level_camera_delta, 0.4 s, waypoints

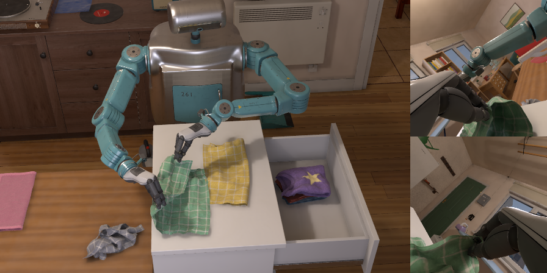R -161 1277 1191, 47 71 -53, 47 -70 -53, 0, tips 15 40 126, 23 50 126, 4 47 126. L -116 1297 1423, -41 84 -37, 62 55 56, 0, tips 15 -39 126, 21 -50 125, 4 -48 126. Base. Camera 1600, -1 65 76, 100 2 0

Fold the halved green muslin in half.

R530494492504502504500t501510496i498492497m500498499 L504494502502508498500t501487496i499505498m501503499 B499500500
